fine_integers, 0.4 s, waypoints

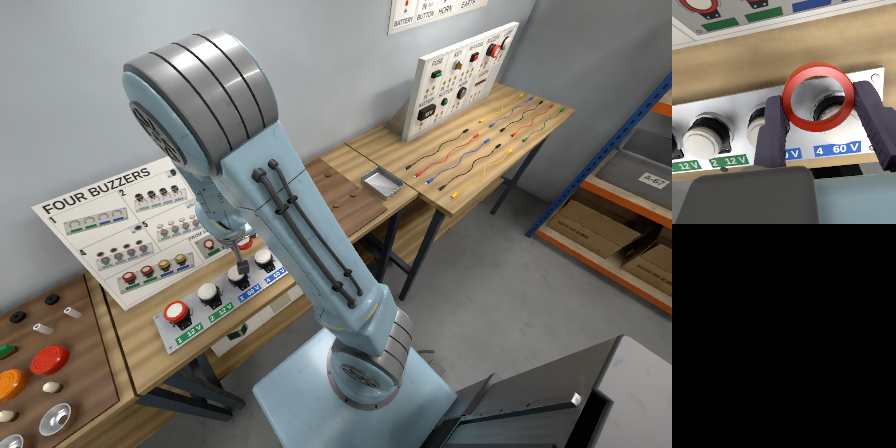R 481 78 889, 33 0 -94, 0 -100 0, 48. Base. Camera -2 135 1467, 49 -41 -77, -65 -76 0
48122,7758,88871,-30933,-61,-5265,4770,0,0,0

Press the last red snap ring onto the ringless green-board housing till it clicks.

44695,17244,89449,-30919,46,-5348,3581,-7,24,0
